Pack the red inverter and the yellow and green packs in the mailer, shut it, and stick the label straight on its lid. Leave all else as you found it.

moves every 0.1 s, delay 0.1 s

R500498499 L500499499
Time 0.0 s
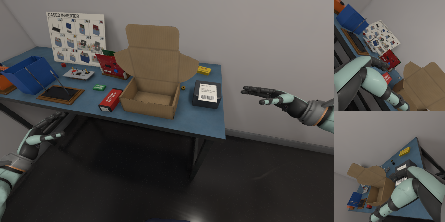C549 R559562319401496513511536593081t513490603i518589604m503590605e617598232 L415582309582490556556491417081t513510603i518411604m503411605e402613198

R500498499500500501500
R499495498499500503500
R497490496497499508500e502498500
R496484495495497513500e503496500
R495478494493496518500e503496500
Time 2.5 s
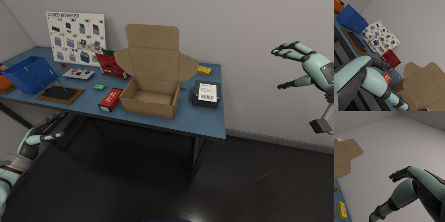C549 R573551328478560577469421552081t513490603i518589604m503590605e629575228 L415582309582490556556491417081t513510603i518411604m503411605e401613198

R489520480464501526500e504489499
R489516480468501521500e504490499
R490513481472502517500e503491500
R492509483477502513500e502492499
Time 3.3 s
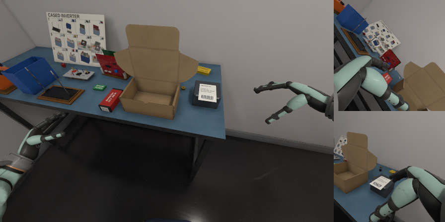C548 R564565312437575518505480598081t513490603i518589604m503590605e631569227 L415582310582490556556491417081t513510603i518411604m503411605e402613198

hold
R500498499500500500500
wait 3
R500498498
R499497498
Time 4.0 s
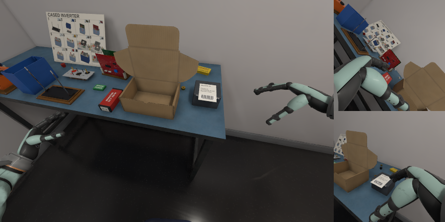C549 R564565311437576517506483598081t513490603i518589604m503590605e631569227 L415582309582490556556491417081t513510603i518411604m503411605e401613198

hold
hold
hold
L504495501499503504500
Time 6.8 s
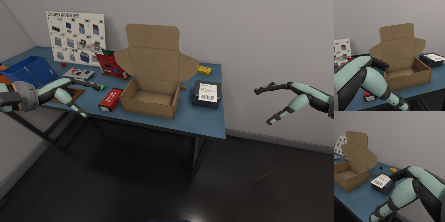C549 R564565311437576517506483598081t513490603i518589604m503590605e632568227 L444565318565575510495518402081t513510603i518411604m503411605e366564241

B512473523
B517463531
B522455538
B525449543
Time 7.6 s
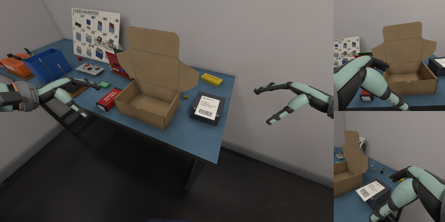C549 R564565311437576517506483598081t513490603i518589604m503590605e629568224 L444565318565575510495517402081t513510603i518411604m503411605e363564242

L498499499 B522453540
B519460533
B514470525
B509480517
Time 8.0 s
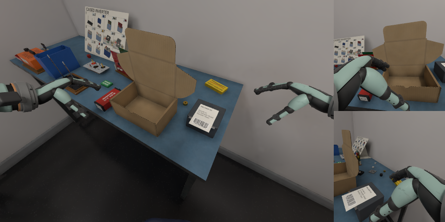C549 R564565311436575517506483598081t513490603i518589604m503590605e630568227 L443565317565575510495517402081t513510603i518411604m503411605e364564240

hold
hold
hold
hold
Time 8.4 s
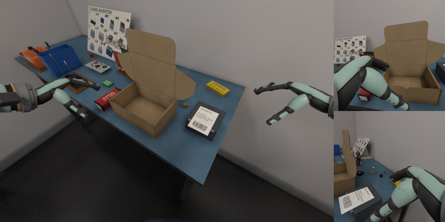C549 R564565311437576517506483598081t513490603i518589604m503590605e632568227 L443565317565575510495518402081t513510603i518411604m503411605e366564240

hold
R503504514499505499500t500502501i500498501m500498500 L499502507499495501500t500498501i500502501m500502500
R502508529499510498500t500505501i500495501m500495500 L494506514498490501500t500495501i500505501m500505500
R501511539498514497500m500495500e495494533 L489508520498486501500t500496501
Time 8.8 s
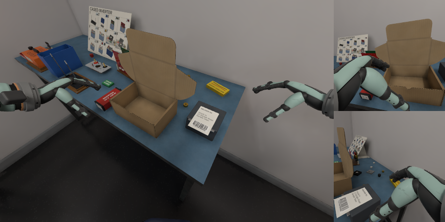C549 R564566316439577519510484598081t513491604i518588605m503589605e631567229 L443566320564576512500516401081t513509604i518412605m503411605e365563241

R502513545497516496500t500505500i500494500m500495500e490501541 L488510523498484502500t500495500i500505500m500505500
R503513549497517496500t500504500i500496500m500495500e484507546 L488511524497483502500t500497500i500503500m500501500
R503513549498517497500t500508501i500495501m500497500e479512546 L489511525497483502500t500491501i500505501m500503500
R503514549498518497500t500502500i500499500m500498500e476513545 L489511525497483502500t500498500i500501500
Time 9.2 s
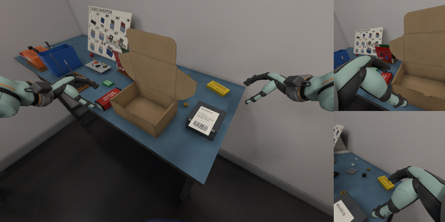C549 R566573336448581528532488594072t513497604i518581605m503582605e628566245 L438571331558578523523512403074t513503604i518418605m503416605e366559245

R503514549497518497500m500499500e472512544 L488510524497482501500t500494501i500504500
R502513549497518497500 L488510525497482501500t500502500i500499500m500502500
R502513549497517497500 L489511525497482501500i500499500
R502514550496517498500 L489511525497483501500
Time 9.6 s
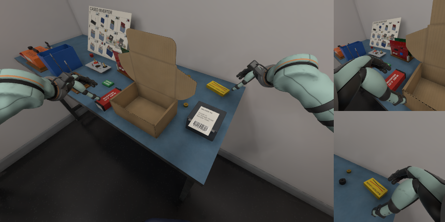C549 R568580359460584535555491583069t513499604i518580605m503581605e616571264 L432577343549581533547508412068t513500605i518420606m503419605e370561255

R502515549497517498500 L489511525497483500500
R501520545497516498500 L489511525497482500500
R500525538498513498500 L489512525497482500500
R499527526499509499500 L491518525497484500500
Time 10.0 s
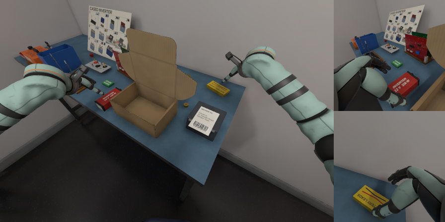C549 R569589380470588537572495569070t513498604i518580605m503581605e599572280 L427583355539583541569503427070t513502605i518420606m504419605e376566265

R498524514500505499500 L494524524497486500500
R499514505 L498526518498490500500
R500504500 L501524510500495500500
L502514503
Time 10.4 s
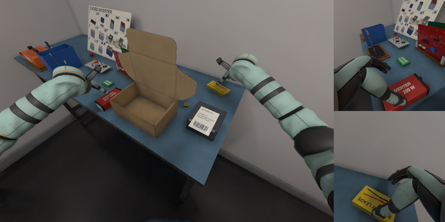C549 R568598386473588538576495564070t513498604i518580605m503581605e590573284 L424594364532584543580500441070t513502605i518420606m504419605e384572272

R500498498
hold
hold
hold
hold
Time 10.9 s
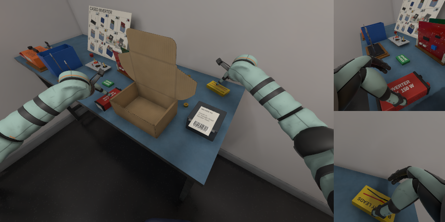C549 R568598386474588539576495564070t513498604i518580605m503581605e590574284 L425597365532584544581500441070t513502605i518420606m504419605e385575273

L500497498
hold
L500497498
hold
hold
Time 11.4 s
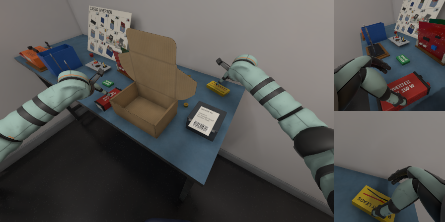C549 R568598386474588539576495564070t513498604i518580605m503581605e590574285 L425596365532584544581500441070t513502605i518420606m504419605e385575273

L504509501t500499500i500501500m500501500
L507519503t500497500
L507523503t500500499
L505522503t500497500i500502500m500502500
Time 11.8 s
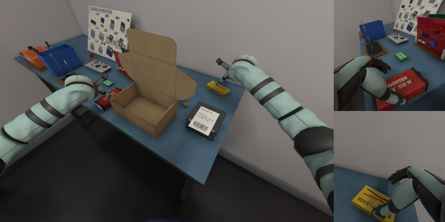C549 R568598386474588539577495564070t513498604i518580605m503581605e590574284 L427603366532584544581500441067t513500605i518421606m504420605e387579273

L504519503t500501500i500500499m500501500
L503516502i500499500m500499500
L501509500m500499500
hold
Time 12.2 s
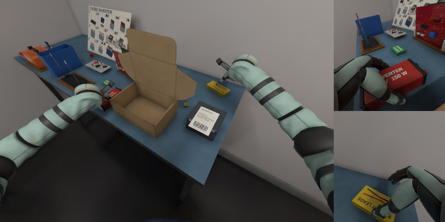C549 R568598386474588539576495564070t513498604i518580605m503581605e590574284 L428611367532584544581500441067t513501605i518420605m504421605e389582273

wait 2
Lt500496500i500504500m500506500
Lt500490500i500510500m500511500
Lt500490500i500511500m500512500
Lt500490500i500510500m499500500
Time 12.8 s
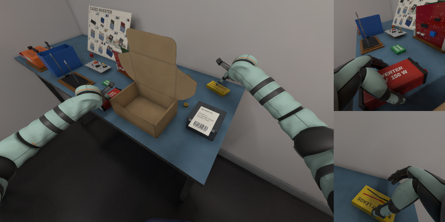C549 R568598386474588539576495564070t513498604i518580605m503581605e590574284 L428611367532584544581500441060t513497605i518424606m504425605e389582273

Lt500497500i500501500m500501500
Lt501483499i500508500m500505499
Lt502471495i499517498m501511498
Lt502469494i499520498m500511498
L500492499t502468493i499522497m500514498
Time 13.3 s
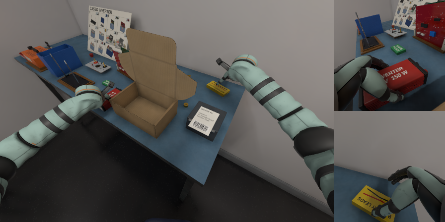C549 R568598386474588539576495564070t513498604i518580605m503581605e590574284 L428611367532584544581500441052t513492605i518427606m504427605e389582273

L500481499500501500500i500522497
L498469498500505500500
L495460496501510500500
L493459495501514500500
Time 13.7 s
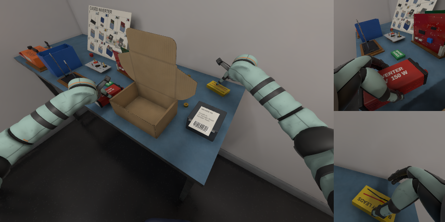C549 R568598386474588539576495564070t513498604i518580605m503581605e590574284 L427602367534584542577500437052t512492605i518428606m503427605e388579273

L492464495501516500500e484476493
L493470496502518500500e486479492
L494474495502518500500
L497476493501518500500
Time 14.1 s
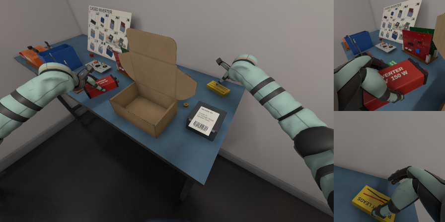C549 R568598386474588539576495564070t513498604i518580605m503581605e591574284 L424589365544583534559502419052t512492605i518428606m503428605e380569269

L502479492501518499500
L507481490501517499500
L512483487501517499500
L519487484500518499500
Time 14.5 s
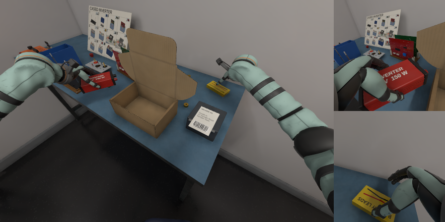C549 R568598386474588539576495564070t513498604i518580605m503581605e591574284 L427580361553582521533503406052t512492605i518428606m503428605e376563265

L526490482500518500500
L530492482500518500500
L532494483499518500500
L533496485499518500500t504467492
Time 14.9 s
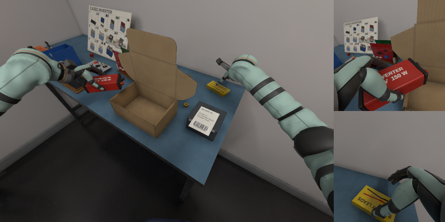C549 R568598386474588539576495564070t513498604i518580605m503581605e591574284 L438577354556582507509503400052t512492605i518428606m503428605e376563266

L533497487499518500500
L533498488499518500500
L532499490500518500500
L532499492500517500500
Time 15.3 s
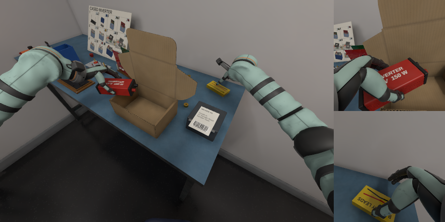C549 R568598386474588539577495564070t513498604i518580605m503581605e590574284 L454577348555583489478502402052t513492605i518428606m503428605e382566273

L532500493499517501500
L531501494499517502500t502468493
L531504495500517501500
L528509497500514501500
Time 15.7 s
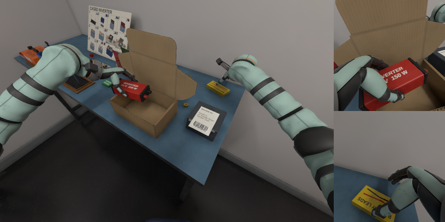C549 R568598386474588539577495564070t513498604i518580605m503581605e590574284 L466579345549584476457500410052t513492605i518428606m503428605e388567279

L522514500500510501500t502469493i499521497
L514511501500506500500
L506504500
hold
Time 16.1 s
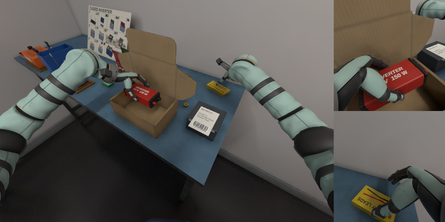C549 R568598386473588539576495564070t513498604i518580605m503581605e590574284 L474585345545584469445499417052t513492605i517428606m503428605e396571285

L499498498501500500500
hold
L500497499
L501504500t502470494i500520497
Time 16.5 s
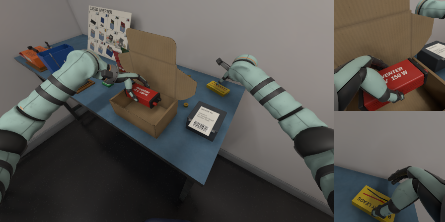C549 R568598386474588539576495564070t513498604i518580605m503581605e590574284 L474585345545584470445500417052t513492605i517428606m503428605e396572285

L502517502
L503526504
L503531505500501500500
L503532504
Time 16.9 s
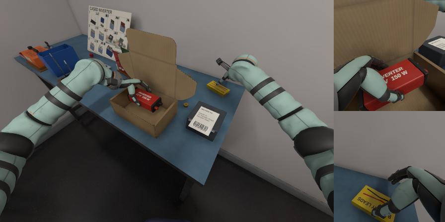C549 R568598386474588539576495564070t513498604i518580605m503581605e590574284 L475594347545584469444500417052t513493605i517428605m503428605e398576284

L503530502
L502525501i500519498m501512498
L501519500t502470494
L500512499
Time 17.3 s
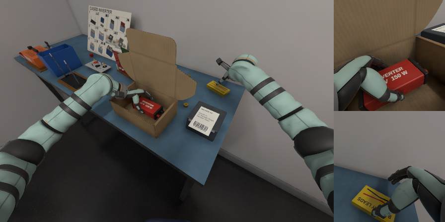C549 R568598386473588539576495564070t513498604i518580605m503581605e590574284 L476607348545584469444500417052t513493605i517428606m503428605e401583283

hold
hold
L500497499
hold
R499504499
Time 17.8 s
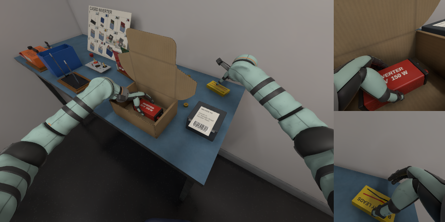C549 R568598386474588539576495564070t513498604i518580605m503581605e590574284 L476610348545584469444500417052t513493605i518428606m504428605e402585282

R497513500
R496520501
R496522502
R497520501
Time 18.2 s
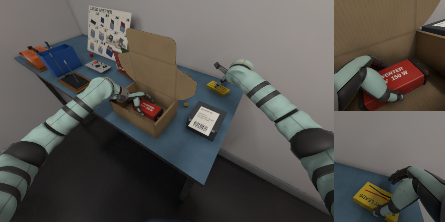C549 R567604386473588539576495564070t513498604i518580605m503581605e589576284 L476610349545584469444500417052t513493605i518428606m504428605e402585282

R498517501
R499511500
hold
hold
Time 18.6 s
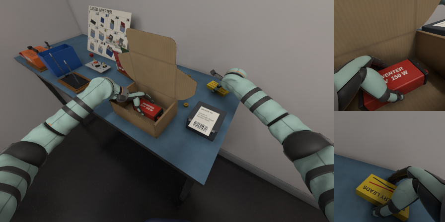C549 R566612388473588539577495564070t513498604i518580605m503581605e586578284 L476610348545584469444500417052t513493605i518428606m504428605e402585282

hold
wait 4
Rt500507500i500494500m500494500 L500498499t501484498i499510499m500506499
Rt500512500i500489500m500489500 Lt501500500i500501500m500501500
Rt500513500i500488500m500488500 Lt500501500i500499500m500499500
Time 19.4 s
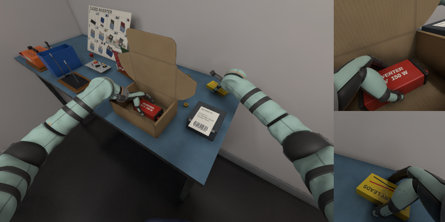C549 R566612388474588539577495564067t513499604i518579605m503580605e586579284 L476610349545584469444500417052t513493605i518428606m504428605e402585282

Rt500503500i500499500m500499500 Lt500501500i500498500m500498500
Rt500507500i500497500m500501500 Lt500501500i500498500m500498500
Rt500515499i500492500m500499499 Lt500502500i500497500m500497500
Rt501519498i500489499m500495499 Lt500508500i500493500m500493500
Ri499488499 Lt500506500i500494500m500495500
